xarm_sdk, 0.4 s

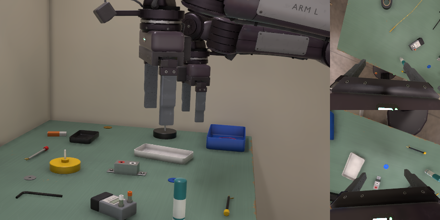R 411 -321 177, 0 0 -100, 0 100 0, 110. L 582 61 268, 0 0 -100, 0 -100 0, 110. Base. Camera 734 757 418, -22 -95 -21, -97 22 4
right.set_servo_cartesian([411.0, -321.3, 177.3, -180.0, -0.2, -180.0])
right.set_gripper_position(850)
left.set_servo_cartesian([581.6, 60.6, 268.3, 179.9, 0.2, 0.0])
left.set_gripper_position(850)
base.move(0.0, 0.0, 0.0)

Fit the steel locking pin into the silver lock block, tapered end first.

right.set_servo_cartesian([410.5, -322.1, 177.5, -180.0, -0.1, -180.0])
left.set_servo_cartesian([580.8, 59.7, 268.7, 180.0, 0.1, 0.0])
base.move(27.1, 23.5, 0.3)
